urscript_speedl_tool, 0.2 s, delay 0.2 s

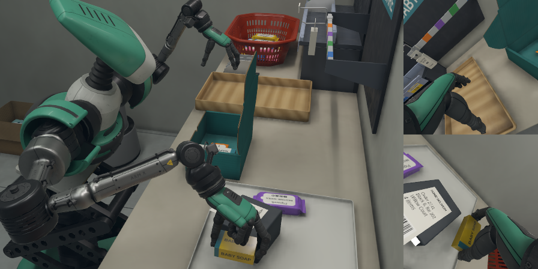R 72 652 675, -4 98 -17, 96 -1 -29, 78, tips 15 0 125, 24 93 126, 6 94 125, -10 41 58, -21 41 52. L 63 568 1497, 0 100 0, -97 0 24, 96, tips 15 12 123, 21 -106 124, 4 -106 125, -13 -107 122, -28 -104 102. Base. Camera 1521, 0 50 87, 100 0 0

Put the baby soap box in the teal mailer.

speedl(in_tool([0.148, -0.086, -0.154, 0.00, 0.00, 0.00]), a=5) # right
rq_move(87) # right
set_thumb([0.000, 0.000, 0.000]) # right
set_index([0.000, 0.000, 0.000]) # right
set_middle([0.000, 0.000, 0.000]) # right
set_ring([0.000, 0.000, 0.000]) # right
set_little([0.000, 0.000, 0.000]) # right
speedl(in_tool([0.000, 0.000, 0.000, 0.00, 0.00, 0.00]), a=5) # left
rq_move(0) # left
set_thumb([0.000, 0.000, 0.000]) # left
set_index([0.000, 0.000, 0.000]) # left
set_middle([0.000, 0.000, 0.000]) # left
set_ring([0.000, 0.000, 0.000]) # left
set_little([0.000, 0.000, 0.000]) # left
set_base([0.000, 0.000, 0.00])
